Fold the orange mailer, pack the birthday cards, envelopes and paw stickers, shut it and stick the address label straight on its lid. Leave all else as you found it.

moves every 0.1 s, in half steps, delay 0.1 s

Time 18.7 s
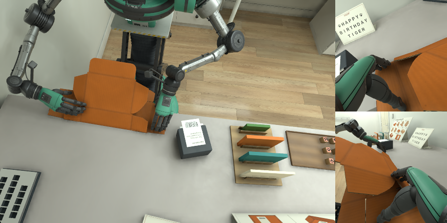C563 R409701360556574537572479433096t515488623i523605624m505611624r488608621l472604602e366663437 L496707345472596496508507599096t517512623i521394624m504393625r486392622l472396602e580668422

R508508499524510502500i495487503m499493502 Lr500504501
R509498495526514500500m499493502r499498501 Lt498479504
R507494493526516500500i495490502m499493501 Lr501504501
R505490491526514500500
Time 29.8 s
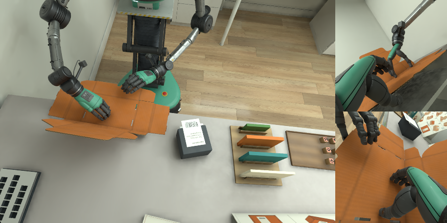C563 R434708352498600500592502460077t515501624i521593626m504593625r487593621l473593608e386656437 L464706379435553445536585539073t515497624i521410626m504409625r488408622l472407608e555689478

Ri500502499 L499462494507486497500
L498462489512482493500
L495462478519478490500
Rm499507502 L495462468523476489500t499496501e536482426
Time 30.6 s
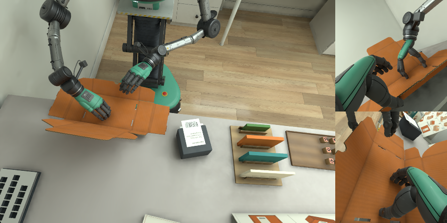C563 R434708352497600500592502460076t515501624i521593625m504592625r487593621l473593608e386656437 L464693373453568444531573561078t515502624i521410626m504409625r488408622l472407608e562685463

Ri500501500 L492486437522500495500
L493498435522504495500t501488501
L492508437519504496500t501487501
L494514439517502496500
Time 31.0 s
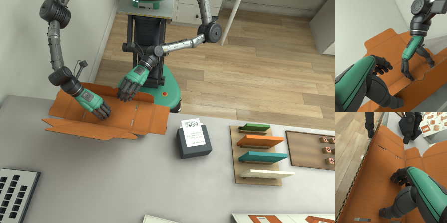C563 R434708352497600500592503460076t515501624i521593625m504592625r487593621l473593608e386656437 L462690362459579455532559574077t515501624i521410626m504409625r488408622l472407608e561680447

L494520447515502497500t500488500
L496520454515502497500
Ri501500500m500508503 L496522462511502498500
L497520470507502497500t499491500
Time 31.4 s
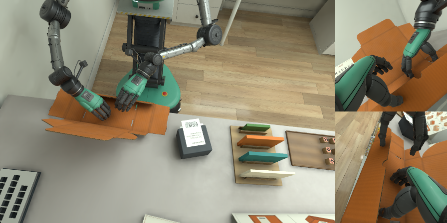C563 R434708352497600500592503460076t515501624i521593625m504592625r487593621l473593608e386656437 L461692354460585465535549580072t516496624i521410626m504409625r488408622l472407608e558675438

L500510492500500500500
L505492513491498504500t498493500
R497536503m500509502 L508486535480496506500
L511484552476496505500t498497500e521532560
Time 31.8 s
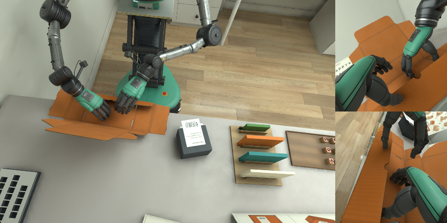C563 R434708352497600499592503460076t515501624i521593625m504591625r487593621l473593608e386656437 L460693353461586467535547581069t516493624i521410626m504409625r488408622l472407608e558675437

Rm499510502 L510496562474496504500t498499501
Ri499500501 L509506566474496506500t499502501
L507512549481498504500t499503500
Ri499499500 Lt500504500
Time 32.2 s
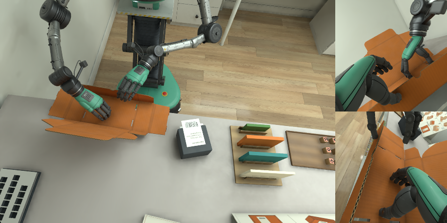C563 R434708352497600499592502460076t515501624i522593625m504592625r487593621l473593608e386656437 L463689365459576450530563571067t514491625i521410626m504409625r488408622l472407608e561682452

Rm499510502 L502508499t501505499
R498536501508498510500
R497536503
Lt500501500
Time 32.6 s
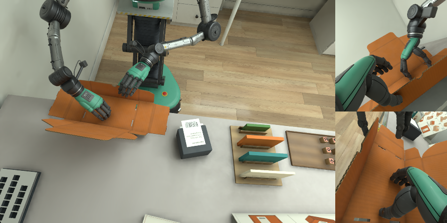C563 R434708352497600499592502461076t515501624i521593625m504592625r487593621l473593608e386656437 L463690368458574447530566569072t515496624i521410626m504409625r488408622l472407608e562683456

Rm499511502
Ri500498500
Rm499512502 L499504494
L499506494
hold
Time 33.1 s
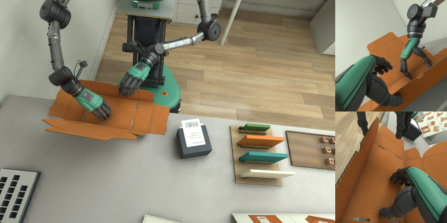C563 R434708352497600499592502461076t515501624i521593625m504592625r487593621l473593608e386656437 L463690369458574447530566569073t515497624i521410626m504409625r488408622l472407608e562683456

hold
hold
Rm499513502 L523508491515496499500
L548512489529492499500
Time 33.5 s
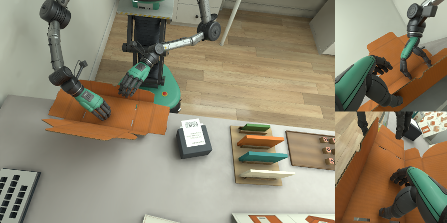C563 R434708352497600499592502461076t515501624i521592625m504592625r487593621l473593608e386656437 L463691369458574448530566569073t515497624i521410626m504409625r488408622l472407608e562684457

Ri500498501 L562514488535492500500
L564514488535492498500
L562514488537490498500e547460476
L562514488537490498500
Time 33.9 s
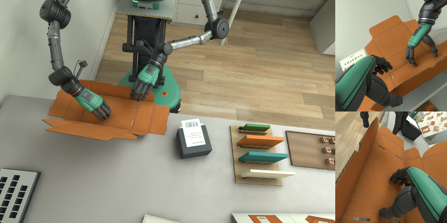C563 R434708352497600499592502461076t515501624i521592626m504592625r487593621l473593608e386656437 L474693368461584462526550583073t515497624i521410626m504409625r488408622l472407608e570678453

Rm499513502 L562516488537490498500
L559516485535490498500
L542520479527488500500
L522524474516486502500
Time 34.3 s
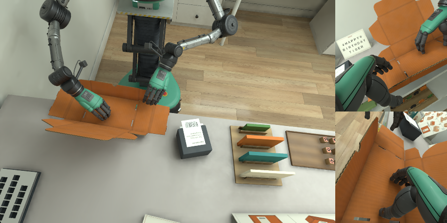C563 R434708352497600499592502461076t515501624i521592626m504592625r487593621l473593608e386656437 L488697367464592484519524595073t515497624i521410626m504409625r488408622l472407608e578671449

Ri500499500 L510528474512484503500
L507526469510484502500
Ri500499499m499514501 L498518454
L489510440
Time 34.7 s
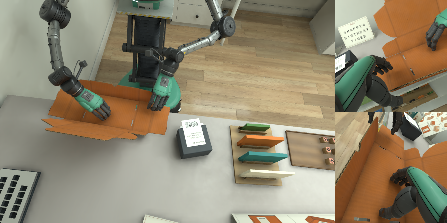C563 R434708352497600499592502461076t515501624i521592626m504592625r487593621l473593608e386656437 L490701362464592487509517598073t515497624i521410626m504409625r488408622l472407608e575672448

L479500430
L472496428
L462488436
L453482448
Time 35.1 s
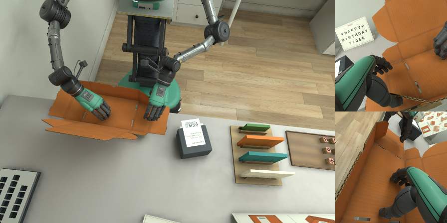C563 R434708352497600499592503461076t515501624i521591625m504592625r487593621l473593608e386656437 L487701351464592488509517598074t515498624i521410626m504409625r488408622l472407608e567672440

Ri500500501 L443482464500498500500t501498500
L437486481t501497500
Ri500501501 L434502499e457502482
Ri500501500 L438516510
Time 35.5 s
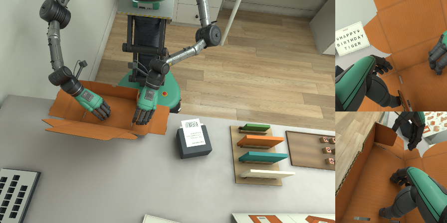C563 R434708352497600499592503461076t515501624i521591626m504593625r487593621l473593608e386656437 L474697344464592487509517598073t514497624i521410626m504409625r488408622l472407608e556672432

L447528525t502499501
L460528530
L495524503
Ri500501500 L536518467
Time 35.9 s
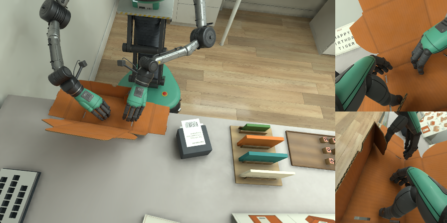C563 R434708352497600499592502461076t515501624i521592626m504593625r487593621l473593608e386656437 L464701350464592487509517598071t515495625i521410626m504409625r488408622l472407608e550674433

L573512458
Rm498512502 L587502471501500502500t500501500
L567470485503500515500
L538438494504500528500t499501499
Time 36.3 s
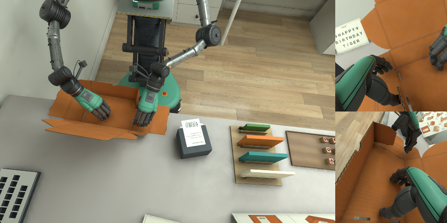C563 R434708352497600499592502461076t515501624i521592626m504593625r487593621l473593608e386656437 L478702344463592487508517598072t516496625i521410626m504409625r488408622l472407608e557673434

Ri500502500 L516416512505500522500e540482503
L508416527
L504444519
L501482506
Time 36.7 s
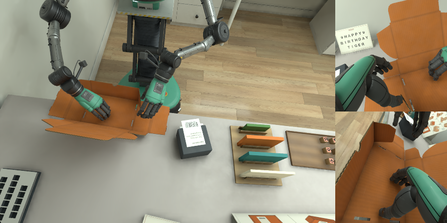C563 R434708352497600499592502461076t515501624i521591626m504593625r487593621l473593608e386656437 L481685348452587489506516599073t515497624i521410626m504409625r488408622l472407608e565669435

Ri500502499 L499502496
hold
hold
Ri500499500m499513501
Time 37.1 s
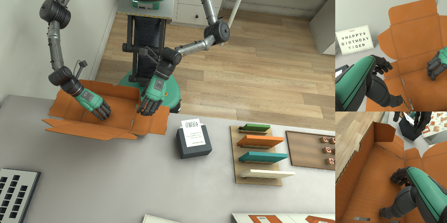C563 R434708352497600499592502461077t515501624i521593625m504592625r487593621l473593608e386656437 L481684349452587489506515599073t515497624i521410626m504409625r488408622l472407608e566669435

L514510485505504503500
L536520469514508509500
L555528457522510513500
L562530453524512514500
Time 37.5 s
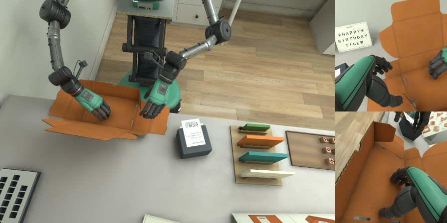C563 R434708352497600499592502461077t515501624i521593625m504593625r487593621l473593608e386656437 L486686346449586496509510599073t515497624i521410626m504409625r488408622l472407608e567668435

L550528446518510510500
Ri500500501 L528528433508504500500
L509530426502502490500
L502530422499500487500
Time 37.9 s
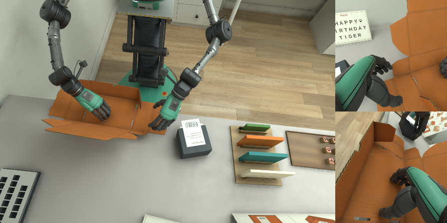C563 R434708352497600499592503461077t515501624i521592625m504593625r487593621l473593608e386656437 L494691335446584508515500599073t515497624i521410626m504409625r488408622l472407608e566664430

Rm499512502 L494532439500500484500
Ri501499500 L478538470503500480500
L466542496504502474500
L461544507504504472500
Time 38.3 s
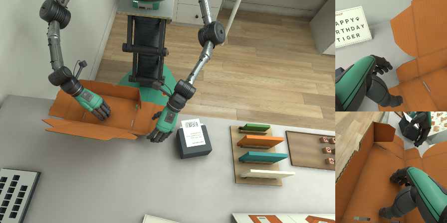C563 R434708352497600499592502461076t515501624i521592626m504592625r487593621l473593608e386656437 L492698327456589509516497599073t515497624i521410626m504409625r488408622l472407608e556660422

L469534519503502478500
L483522537
L495510556501500496500
Rm498513502 L498502571e552518535
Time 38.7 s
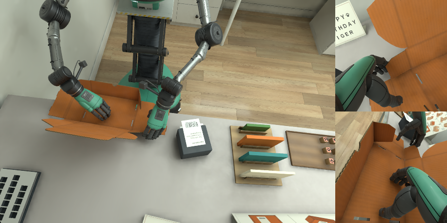C563 R434708352497600499592502461076t515501624i521592626m505592625r487593621l473593608e386656437 L487703333467594511516494599073t515497624i521409625m504409625r488408622l472407608e553661422

L488492571
L473486564
Rm498513502 L458482548
L447486533
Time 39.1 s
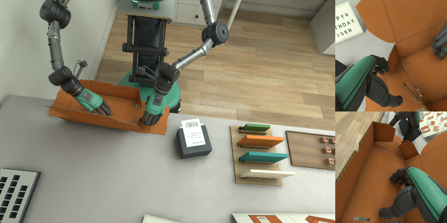C563 R434708352497600499592502461076t515501624i521592626m504592625r487593621l473593608e386656437 L483700348467594511516494599074t515497624i521408625m504409625r488408622l472407608e562664428

Ri499500500 L439494517i501502500
L436510502
L437522487i501502500
Rm498513501 L438528473
